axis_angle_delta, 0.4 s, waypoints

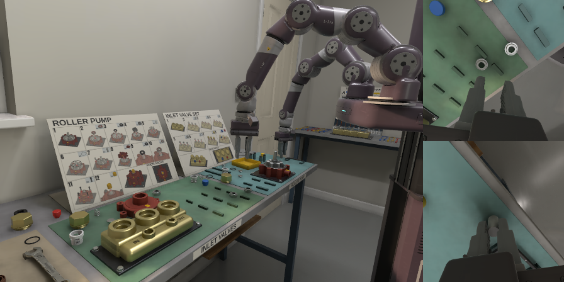R 340 -432 34, 0 -1 -100, -79 -61 0, 14. L 486 186 152, 0 0 -100, -96 -28 0, 24. Base. Camera 364 1067 378, 25 -95 -20, -96 -27 5

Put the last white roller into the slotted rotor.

right position: 0.0 0.0 2.5; rotation: 0.01 0.01 1.00 7.3; gripper: 0.0
left position: 0.0 0.0 0.0
base: 0.0 0.0 0.0
